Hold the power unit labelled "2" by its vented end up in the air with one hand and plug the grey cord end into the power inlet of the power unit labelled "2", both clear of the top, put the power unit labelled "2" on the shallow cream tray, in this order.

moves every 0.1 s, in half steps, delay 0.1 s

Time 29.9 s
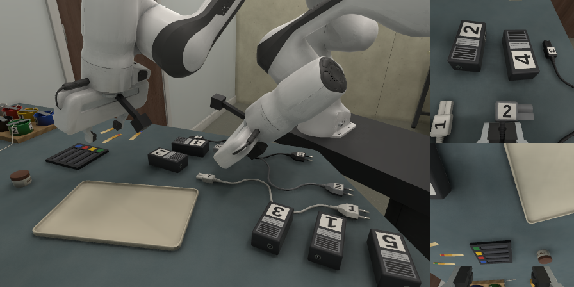C526 R443559387473595515451500413058e546465444 L506573395437567540545490589005e617484340

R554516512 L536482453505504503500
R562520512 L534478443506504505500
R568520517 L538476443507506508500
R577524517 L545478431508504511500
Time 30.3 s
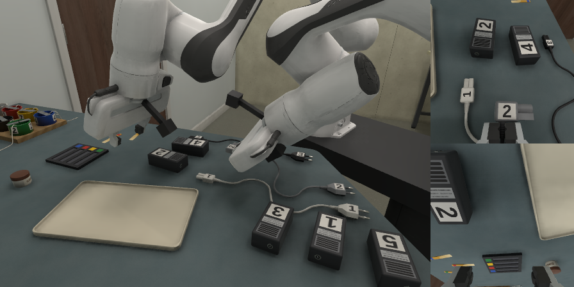C526 R454562389473595515451500413058e551460445 L513569386437565543547489587005e617490318

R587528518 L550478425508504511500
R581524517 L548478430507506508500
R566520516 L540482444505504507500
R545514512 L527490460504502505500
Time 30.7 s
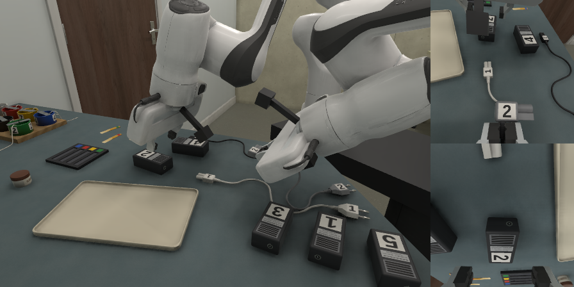C526 R472568393472595515451499413058e559453448 L523564371434558547551488585005e627495292

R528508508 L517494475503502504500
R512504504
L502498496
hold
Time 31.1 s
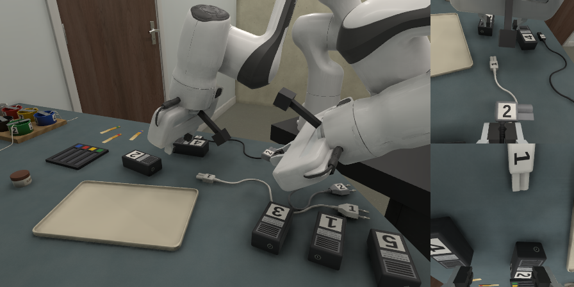C526 R479570395473595515450500413058e561451449 L527563365433555549552488585005e632497284

hold
R491500495
R480498494500502500500
R464494491500506500500
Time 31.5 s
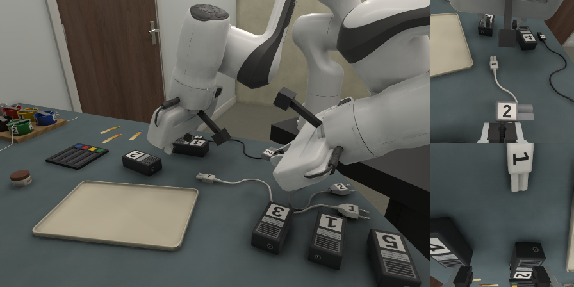C526 R478570395473595515451500413058e561451449 L527562365433555549552488585005e632497284

R455492488500506500500
R447492486500506500500
R450494488500506500500
R461494489
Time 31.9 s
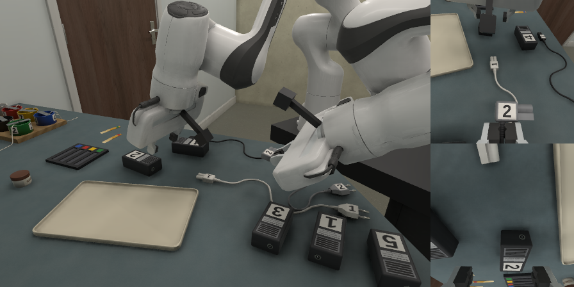C526 R469569392474595517447500415058e557455447 L527562365433556549552488585005e632497284

R476496494499502502500
R488498496
hold
hold
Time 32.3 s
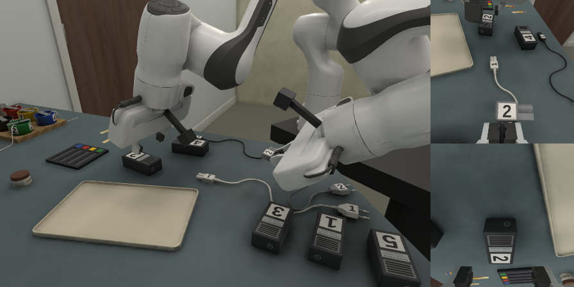C526 R462568390474595517445500417058e554458445 L527563365433556549552488585005e632497284

hold
R499510502
R497524505
R493544510
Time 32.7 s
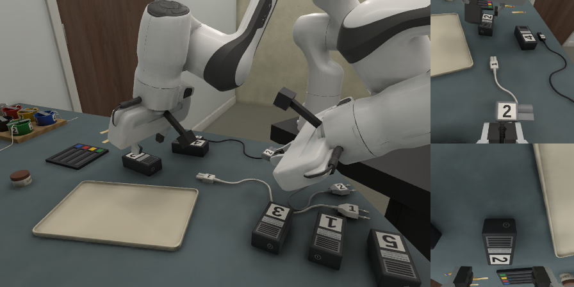C526 R462569391474595517445500416058e554458445 L527562365433555549552488585005e632497284

R489554512
R489552512e485528481
R489542508
R494528503
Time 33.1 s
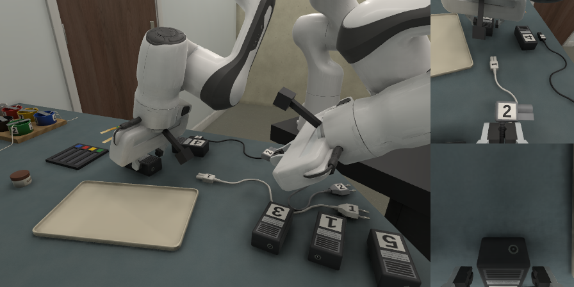C526 R460581393474595517445500416058e549464441 L527562365433555549552488585005e632497284

R495516504
R497506501
hold
hold
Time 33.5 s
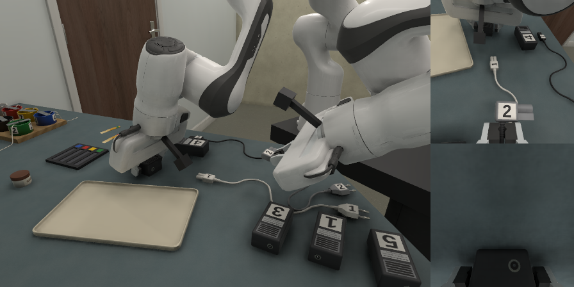C526 R459583393474595517445500416058e549466440 L527563365433556549552488585005e632497284

hold
R500500500500502500460
R500500500500502500460
R501500498500500500460
hold
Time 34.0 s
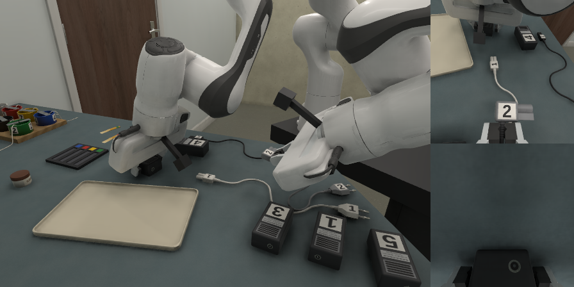C526 R459583394474595517444500417058e548466440 L527562365433556549552488585005e632497284

hold
R500500500500500500460
R500498500500500500490
R500486500500500500490
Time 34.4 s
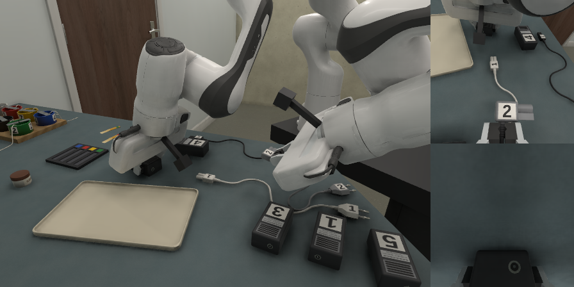C526 R459583393474595517445500417045e549466440 L527562365433556549552488585005e632497284

R500472500500500500490
R503456499500508500500
R508450497499518497500
R514456494499534497500
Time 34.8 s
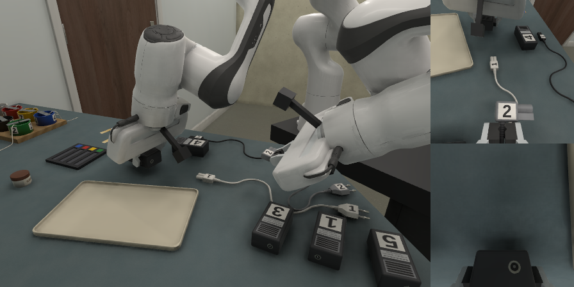C526 R460575393476595518439500421045e551462443 L527563365433555549552488584005e632497284

R520468492499548497500
R523482490500556496500
R525488491498562495500 L500500500
R528494490498564495500
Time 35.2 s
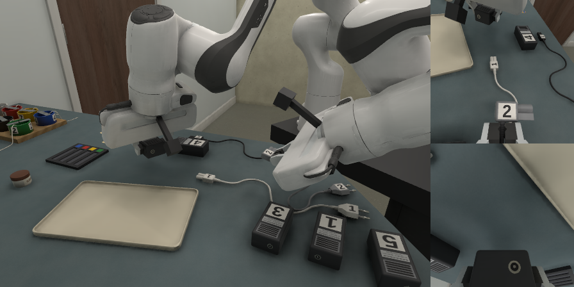C526 R464570392486596524415501448045e553461442 L527562365433556549552488584005e632497284

R528492490498564495500
R527492487499562493500
R526494489499562493500
R526494489498564495500
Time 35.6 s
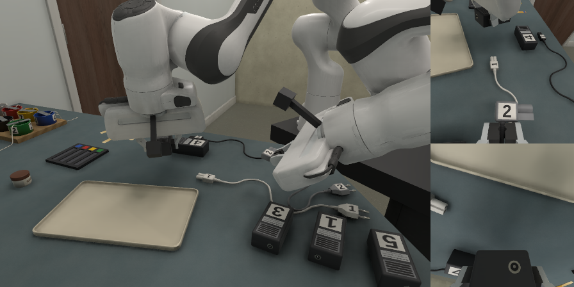C526 R470569389503597525400504495045e554462440 L527563365433556549552488585005e632497284

R523492490497558494500
R515494492497534496500 Le503486504
Le503474508
R500498500501500498500 Le504472509
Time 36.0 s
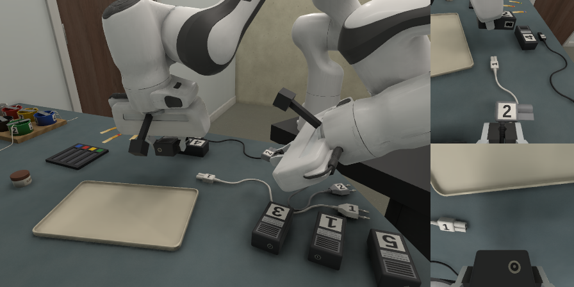C526 R475568387514597521405507529045e554462440 L527562365433555549552488584005e632495285

Le503476508
R499500502500500500500 Le503478508
R503498499500508500500 L500500500e503482508
R513494493499534497500 L498500499
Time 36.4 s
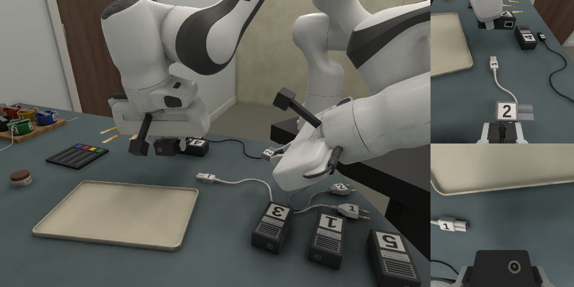C526 R475568388515597521405508530045e553463439 L527563365433556549552488585005e633489287

R524492488497556496500e508496497 L494500499498498499500
R527492487498562495500 L482498495495492497500
R527492487498562495500 L468494492491486495500
R523494490498562495500 L453492487486480493500
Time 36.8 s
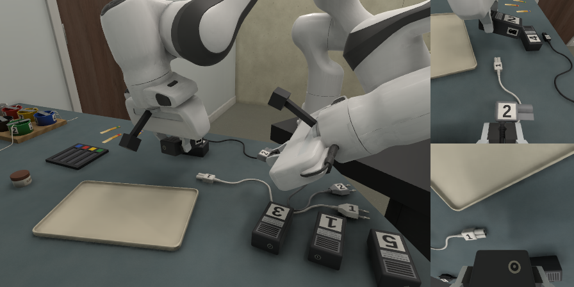C526 R480567385524596511426511566045e555462439 L524562364432558545549489587005e632487290

R526492489497564494500 L445490485481474493500
R527490487497564494500 L439488484480472492500
R524492488498558495500 L443488484480474492500
R518494491498542495500 L459486488485480494500
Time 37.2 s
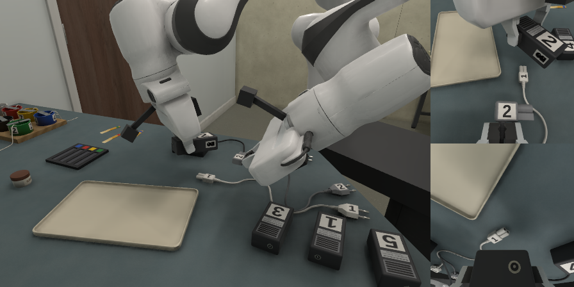C526 R485565382530595495467515593045e557458442 L512561360429566526532498595005e626476311

R512496495499528497500 L473484495490486497500
R509496496499524497500 L484502496491490495500
R510496494499524497500 L485504499491490495500
R510496494499528497500 L480488499491490500500
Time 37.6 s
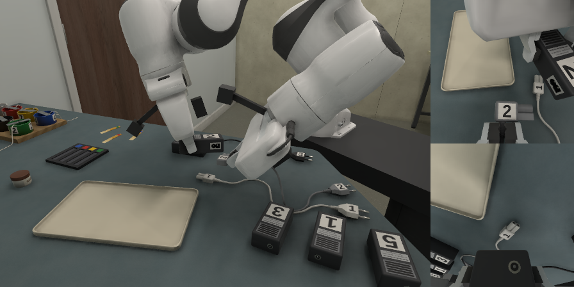C526 R488564381530594486493516598045e560455444 L506562359431571514522503597005e626470342

R513494493499536497500 L481478502493490501500
R514494491498536499500 L489486503494492499500
R511498497498524499500 L493494510495496502500
R506498497498510499500 L500498504e502506517
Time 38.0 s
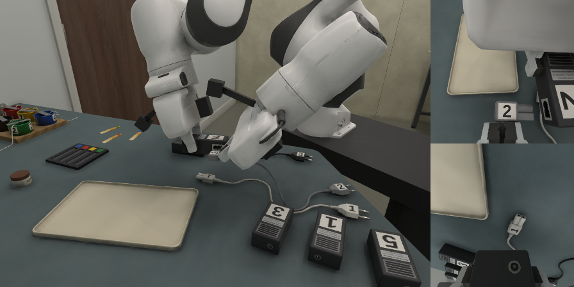C526 R490563379527594479516517597045e562453445 L503558360430571508518507598005e628470355

R501500498501504498500
hold
R500498500500500500500 L501504498
hold
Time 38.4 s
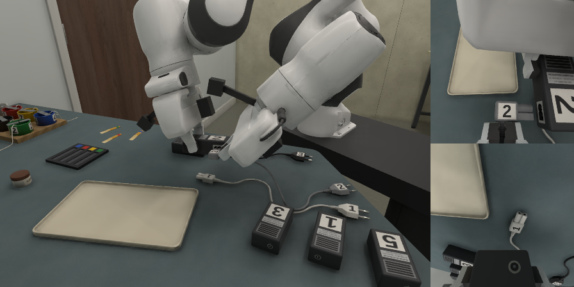C526 R491563379527594478519517597045e562453446 L503558361430571507517507598005e629470357

hold
R500500500
L500498500
L501498503
L502498505502500501500
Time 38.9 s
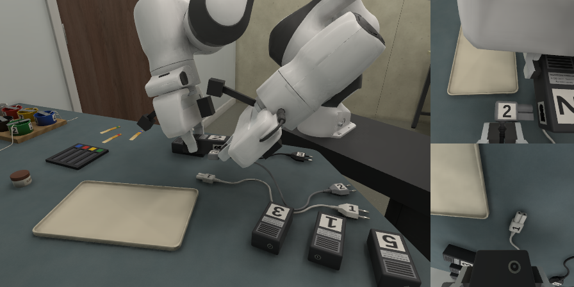C526 R491563379527594478519517597045e562453446 L503558361430571507517507598005e629471357

L503498508e502502510
L502498510
L503502515
L503504508
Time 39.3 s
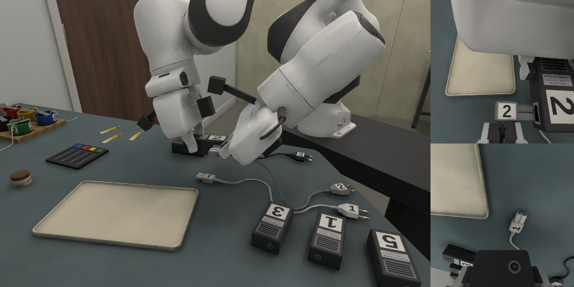C526 R491563379527594478519517597045e562453446 L503558363429570508517507598005e629471359

L500502504
L502500505
hold
hold
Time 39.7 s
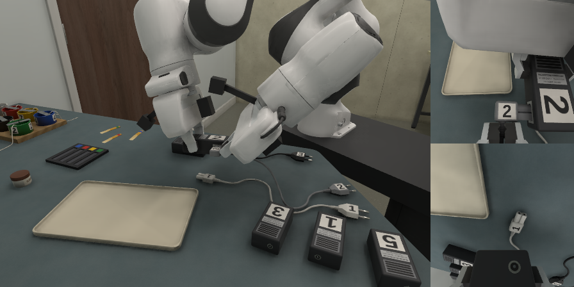C526 R491563379527594478519517597045e562453446 L503558364429570508517507598005e629471360

hold
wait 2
L499498502
hold
hold
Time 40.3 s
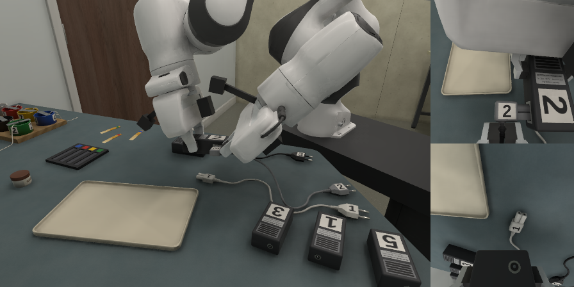C526 R491563379527594478519517597045e562453446 L503558364429571507517507598005e630471360

hold
L501500503502500501500
L501502503504500500500
L499502506507502499500
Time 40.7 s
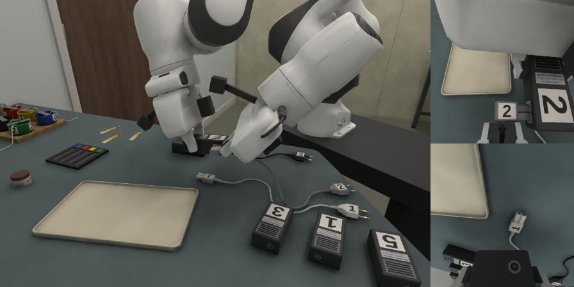C526 R491563379527594478519517597045e562453446 L504558364429570508517506598005e629471360

L500504509507504499500
L500504513507504499500
L501504516505504498500
L501504516
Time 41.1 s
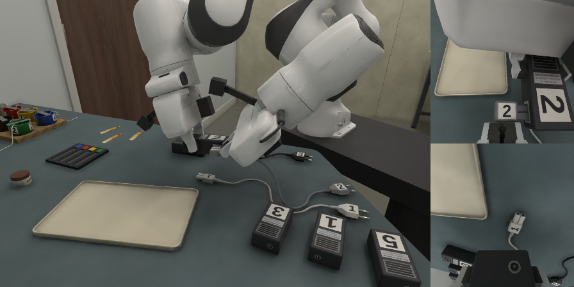C526 R491563380527594478519517597045e562453446 L503559365430570512518502598005e628471357

L502504514503504499500
hold
hold
hold
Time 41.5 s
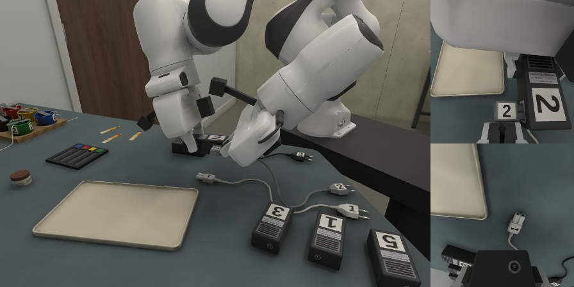C526 R491563380527594478519517597045e562453446 L504559366430570514520501598005e628471356

L502502510
L501502512503502499500
L502502514
L501504516504504497500
L501504521504506497500
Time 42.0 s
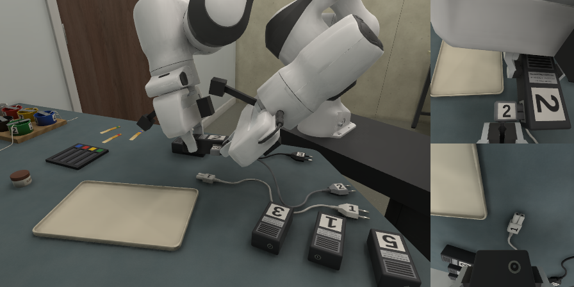C526 R491564380527594478518517597045e562453446 L504559366430570514520500598005e628471356

L500504522505506498500
L500506522507506499500
L499506524505508498500
L500506527505506498500
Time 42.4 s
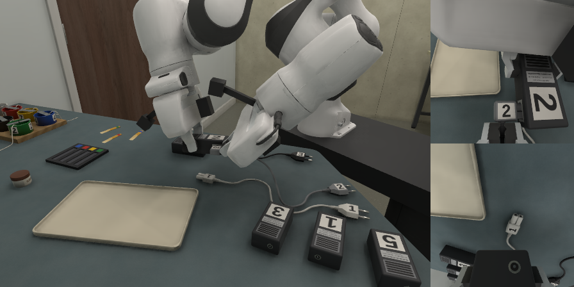C526 R490564380527594479518517597045e562453446 L504560367431570517522498598005e628470355

L500506530505506498500
L499506529505506498500
L499506529505506498500
hold
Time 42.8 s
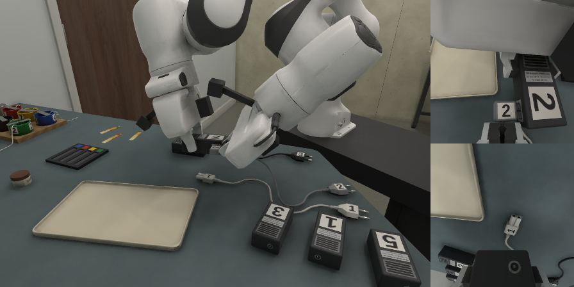C526 R490564381527594479518516597045e562453446 L503560368432570519523495597005e628470355

hold
L501506528
hold
L503506529501504498500
hold
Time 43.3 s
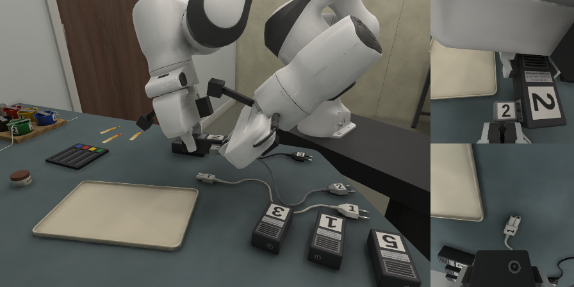C526 R490564381527594479517516597045e562453446 L503560368432571520523495597005e628470355

L502506530
hold
L502506530
hold
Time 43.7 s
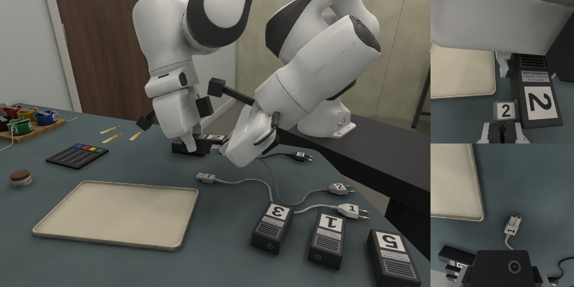C526 R490564381527594479518516597045e562453446 L504560369432571519523496597005e628470356

hold
L501504521501504498500
L502504514500500500500
L503502506500498500500
L503500499498496499500
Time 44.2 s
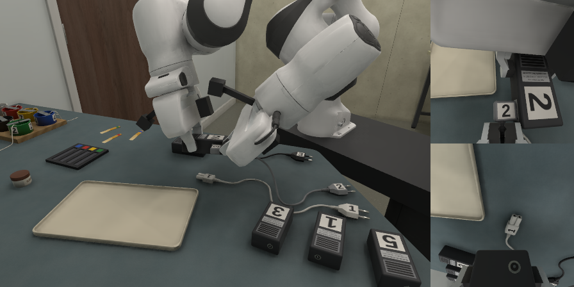C526 R490564381527594479518516597045e562453446 L504560369432571518522497598005e628470356

L502498496498494499500
L500498496497494501500
hold
hold
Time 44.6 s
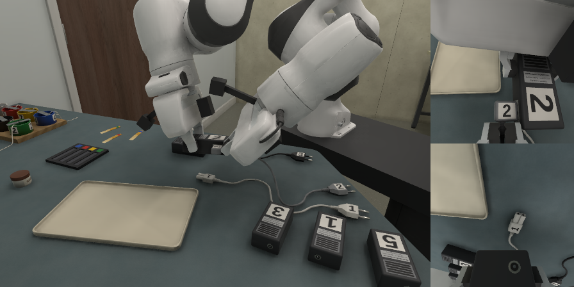C526 R491563379527594478519517597045e562453446 L504559367431571514518498598005e629470357

hold
L500502500500500500510
L500502500500500500505
hold
hold
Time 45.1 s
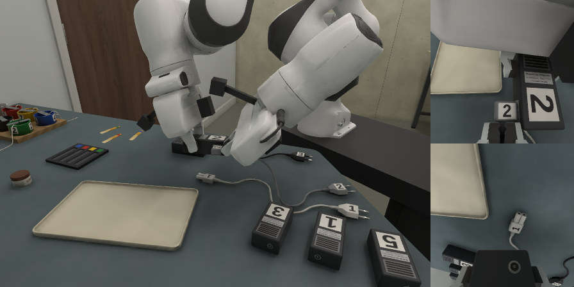C526 R491563379527594478519517597045e562453446 L504559367431571514518499598005e629470357

L501500507
hold
L501500503503500499500
L501500503505500498500
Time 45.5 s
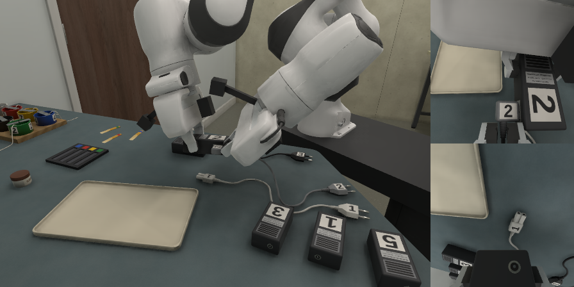C526 R491563379527594478519517597045e562453446 L504559367431571513518499598009e629470357

L500500500510500498500
L500500500515500497500
L504496497520502497500
L509490496522502498500
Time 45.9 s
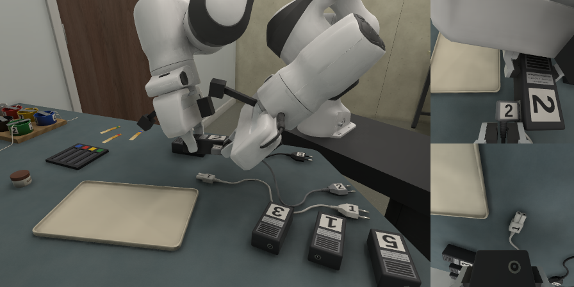C526 R491563379527594478519517597045e562453446 L504559367432571518517492598009e629470355

R496500498 L516484490520500497500
R495502497502498501500 L529482488513500496500
R485502485503490499500 L541482485508500497500
R471506469507480499500 L550490486
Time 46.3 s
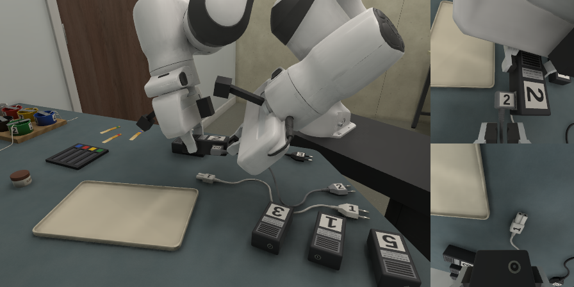C526 R490563379527594478519517597045e562453445 L508556365433569528518478596009e631464349

R452510453509470500500 L546502490
R439512439511462501500e456580441 L535512493
R434514436512460502500 L522512496
R441518440511462501500
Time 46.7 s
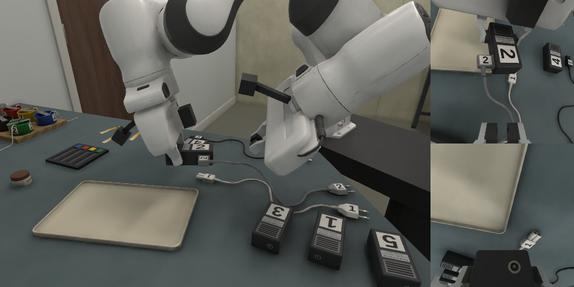C526 R481565369530595492496510599045e554465436 L517555363433568529518476596009e636459347

R446520447509468500500
R455530456506474501500
R468542466504480500500
R482548482502490501500
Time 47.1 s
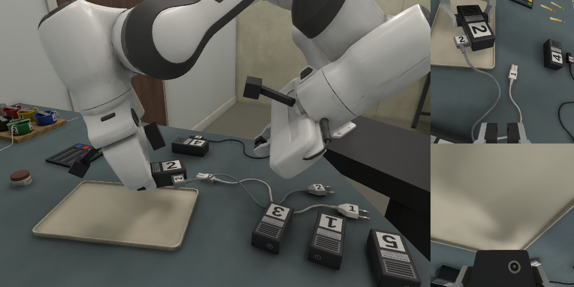C526 R469570358530595508471501596045e543489427 L518556363434569529518476596009e637458347

R494546495
R499534497
R499522497
R500512500
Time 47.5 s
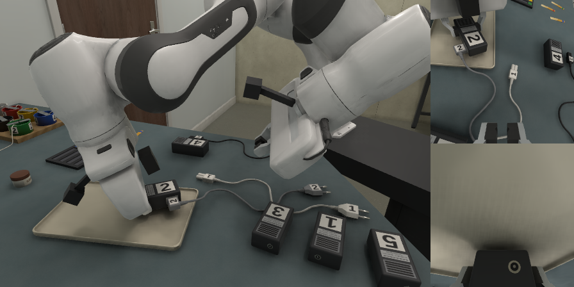C526 R467580355529595510466500594045e540501426 L518556363434569529518476596009e637458347

R500504500
hold
hold
R500500500500500500513
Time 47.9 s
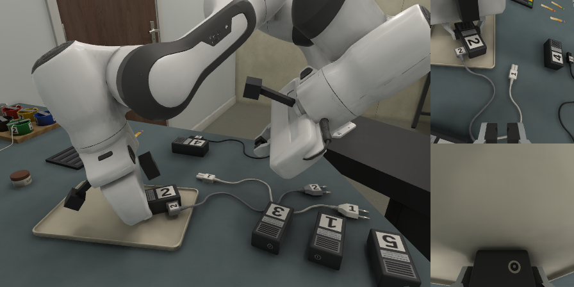C526 R467582355529595510466500594045e539502426 L518556363434569529518476596009e637458347

hold
hold
hold
hold
R498498499
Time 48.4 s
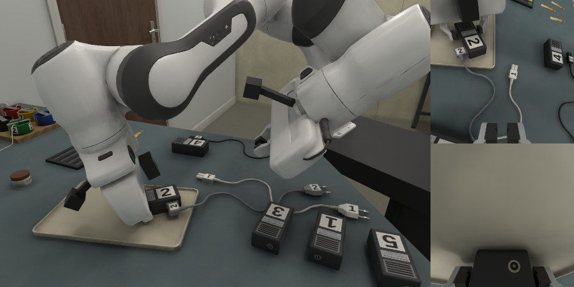C526 R467582355529595510466500594058e539502426 L518556363434569529518476596009e637458347

R496490498
R495478497
R493464496
R490448497
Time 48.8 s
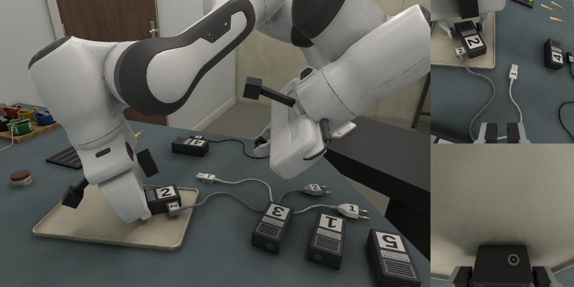C526 R466580355529595510466500594058e539502426 L518556363434569529518476596009e637458347

R490434497
R492430498
R496434498
R498448499
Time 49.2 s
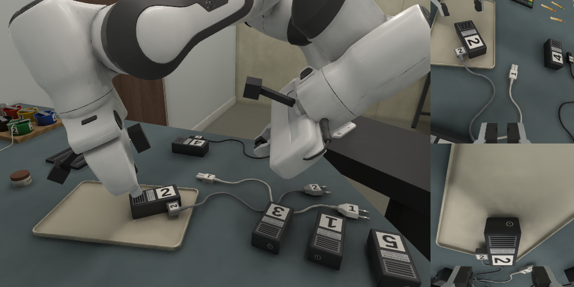C526 R464566354528595510467500594058e537502428 L519556363434569529518476596009e637458347

R500464500
R502484501
R500494500
hold
